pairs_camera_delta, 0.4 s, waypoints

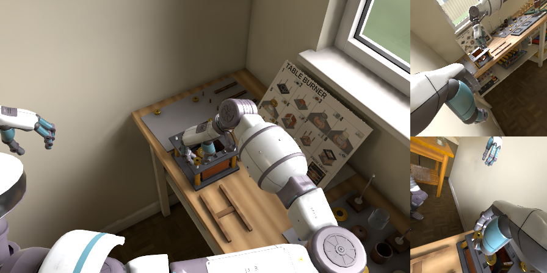R -24 74 1192, 0 66 76, -97 -19 17, 18, tips 21 38 153, 34 76 154, 9 77 154. L -519 30 1104, 1 66 75, -93 28 -23, 58, tips 21 -19 153, 30 -97 154, 6 -97 155. Base. Camera 1100, 0 -66 -75

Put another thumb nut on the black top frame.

R: position x=+0 y=+1 z=+4 rotation rx=-0.3 ry=+0.0 rz=+0.0 grip=-15 thumb thumb_x=+2 thumb_y=+18 thumb_z=-6 index index_x=-2 index_y=-9 index_z=-3 middle middle_x=-1 middle_y=-9 middle_z=-4 | L: position x=-1 y=-1 z=+1 grip=-1 thumb thumb_x=+0 thumb_y=+0 thumb_z=+0 index index_x=+1 index_y=+0 index_z=+0 middle middle_x=+0 middle_y=+0 middle_z=-1 | base forward=+0 left=+0 turn_left=+0.0
